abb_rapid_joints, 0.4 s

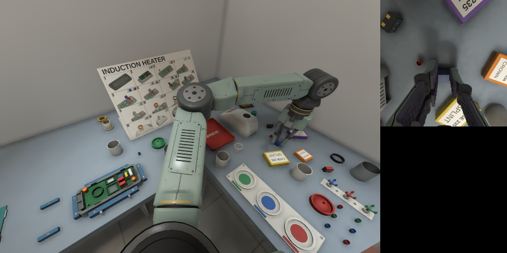R joints 19 104 87 85 77 94 140, 483 -503 28, 0 0 -100, -91 -41 0, 18. Torso joints 583. Base. Camera 234 -27 468, 69 -24 -68, -32 -95 0
MoveAbsJ [19.1,103.8,86.7,85.3,76.6,94.2,140.4], vmax, fine, tool0;
g_MoveTo 18.2;
Set_torso [583.2];
Set_base [0.0,0.0,0.0];

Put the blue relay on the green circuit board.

MoveAbsJ [17.7,106.9,83.8,85.1,73.6,97.3,138.9], vmax, fine, tool0;
g_MoveTo 14.5;
Set_base [-0.1,-0.1,0.0];
